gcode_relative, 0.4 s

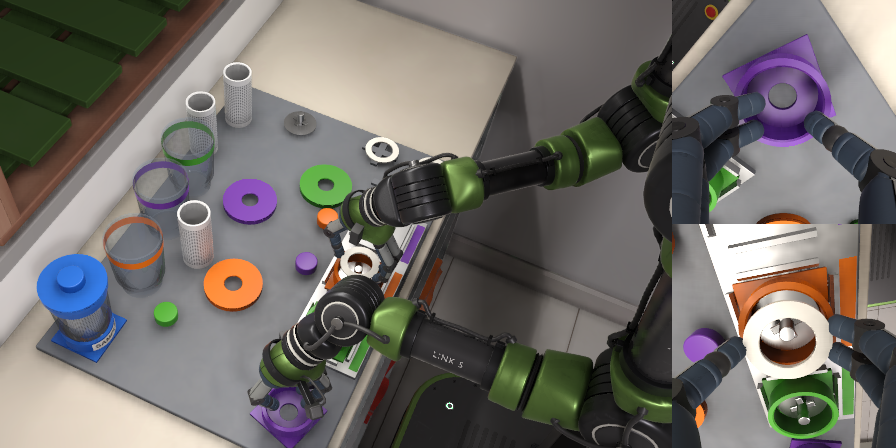R 402 -1 878, 0 0 -100, -100 8 0, 59, tips 0 -36 145, 12 39 146, -12 40 147. L 400 264 868, 0 0 -100, 73 69 0, 29, tips 0 24 146, 12 -22 147, -12 -22 147. Base. Camera 233 692 1918, 18 -57 -80, -91 -41 9

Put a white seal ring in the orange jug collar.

T1 G91 G1 X0.5 Y-0.2 Z-9.5 A0.0 B0.0 C0.0 S44.2
T2 G91 G1 X-0.4 Y0.3 Z-19.7 A0.0 B0.0 C0.3 S88.9
T2 M100 (thumb) 0.0 19.7 0.2
T2 M100 (index) 0.0 -20.1 0.2
T2 M100 (middle) 0.0 -19.7 0.2
